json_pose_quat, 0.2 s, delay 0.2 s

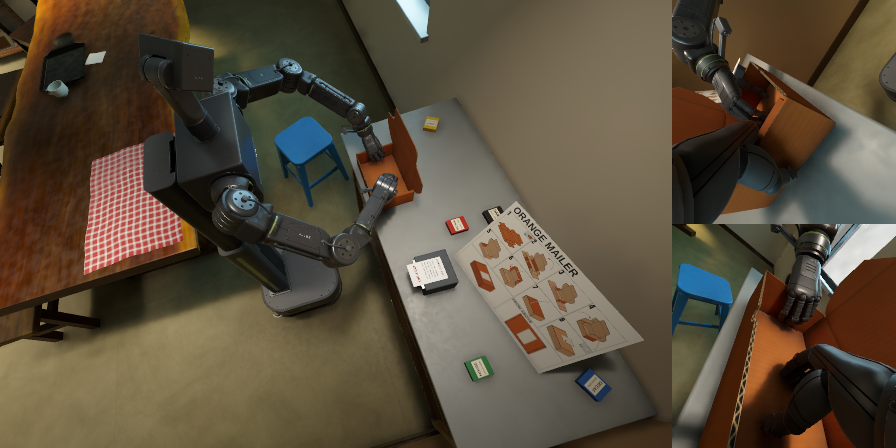R 527 -30 15, 0 1 -100, 46 89 1, 51, tips 12 7 105, 17 71 106, 3 70 105, -11 71 102, -23 73 92. L 539 135 18, 29 4 -96, 1 100 4, 3, tips 14 -34 103, 19 -50 103, 2 -50 101, -15 -49 99, -23 -49 91. Base. Camera 305 -661 1119, -1 45 -89, 95 -27 -14
{"right": {"position": [0.527, -0.030, 0.015], "rotation": [0.002, 0.237, 0.971, 0.003], "gripper": 0.051, "thumb": [0.012, 0.007, 0.105], "index": [0.017, 0.071, 0.106], "middle": [0.003, 0.070, 0.105], "ring": [-0.011, 0.071, 0.102], "little": [-0.023, 0.073, 0.092]}, "left": {"position": [0.539, 0.135, 0.018], "rotation": [0.147, 0.010, 0.989, 0.021], "gripper": 0.003, "thumb": [0.014, -0.034, 0.103], "index": [0.019, -0.050, 0.103], "middle": [0.002, -0.050, 0.101], "ring": [-0.015, -0.049, 0.099], "little": [-0.023, -0.049, 0.091]}, "base": [0.000, 0.000, 0.000]}

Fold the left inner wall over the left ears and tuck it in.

{"right": {"position": [0.526, -0.031, 0.005], "rotation": [-0.002, 0.237, 0.972, -0.001], "gripper": 0.043, "thumb": [0.013, 0.016, 0.105], "index": [0.017, 0.067, 0.106], "middle": [0.003, 0.069, 0.105], "little": [-0.023, 0.072, 0.092]}, "left": {"position": [0.547, 0.136, 0.023], "rotation": [0.282, 0.001, 0.959, 0.015], "gripper": 0.000, "thumb": [0.018, -0.064, 0.085], "index": [0.018, -0.038, 0.097], "middle": [0.003, -0.041, 0.097], "ring": [-0.011, -0.039, 0.094], "little": [-0.022, -0.044, 0.091]}}
